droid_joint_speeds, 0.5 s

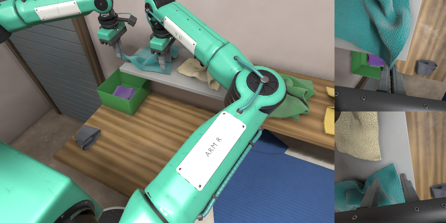R joints 104 22 -86 81 -85 99 -28, 662 -77 410, 11 -1 -99, -99 4 -11, 39. L joints 110 29 -94 87 102 -93 -33, 647 126 409, 10 -1 -100, -100 1 -10, 4. Torso joints 690. Base. Camera 119 -328 808, 60 27 -75, 41 -91 -1

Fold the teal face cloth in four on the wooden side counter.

[-0.02, 0.04, 0.01, 0.03, 0.00, -0.02, -0.13, 0.65, 0.00, 0.00, 0.00, 0.00, 0.00, 0.00, 0.00, 0.96, 0.000, 0.000, 0.000, 0.000]
